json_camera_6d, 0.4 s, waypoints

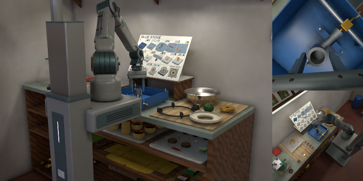R 10 -1 1849, 4 100 3, -98 5 -17, 57. Base. Camera 508, 0 -97 -23
{"arm": {"position": [0.010, -0.001, 1.849], "rotation": [0.171, 0.026, -0.985, -0.984, 0.046, -0.170], "gripper": 0.057}, "base": [0.000, 0.000, 0.000]}

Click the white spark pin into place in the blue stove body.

{"arm": {"position": [0.011, -0.037, 1.842], "rotation": [0.248, 0.026, -0.968, -0.968, 0.056, -0.246], "gripper": 0.057}, "base": [0.000, 0.000, 0.001]}
